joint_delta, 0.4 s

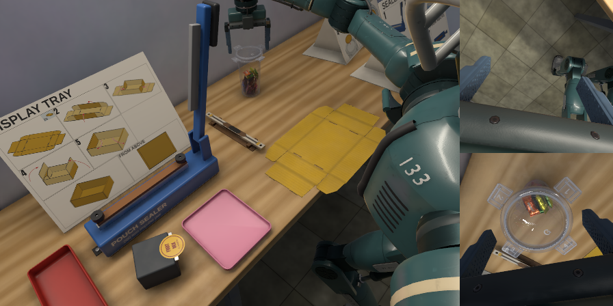R joints 102 59 -86 55 -93 105 -114, 512 -523 176, 0 0 -100, -94 -34 0, 110. L joints 2 105 9 112 108 -94 24, 348 423 169, 0 0 -100, 0 -100 0, 110. Torso joints 312. Base. Camera 244 371 630, 28 -65 -71, -95 -30 -9

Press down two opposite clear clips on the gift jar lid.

R519497467494518494169500 L500501501499502499500500 T499
